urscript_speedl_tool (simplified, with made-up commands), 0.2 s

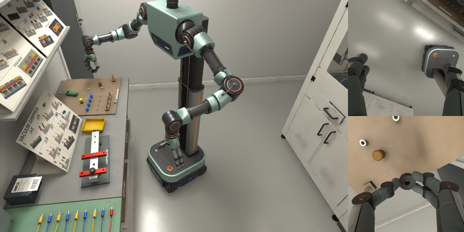R -617 929 1573, -3 100 1, -94 -3 35, 18, tips 0 -17 144, 12 17 146, -12 18 146. L -3 908 725, 0 100 0, -55 0 84, 126, tips 0 75 145, 12 -74 147, -12 -74 147. Base. Camera 1046, 1 66 75, 100 -1 0

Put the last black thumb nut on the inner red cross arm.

right: speedl(in_tool([-0.004, -0.007, -0.001, -0.01, 0.00, -0.08]), a=5)
right: rq_move(249)
right: set_thumb([0.000, 0.000, 0.000])
right: set_index([0.000, 0.000, 0.000])
right: set_middle([0.000, 0.000, 0.000])
left: speedl(in_tool([0.000, 0.000, 0.000, 0.00, 0.00, 0.00]), a=5)
left: rq_move(0)
left: set_thumb([0.000, 0.000, 0.000])
left: set_index([0.000, 0.000, 0.000])
left: set_middle([0.000, 0.000, 0.000])
set_base([0.000, 0.000, 0.00])
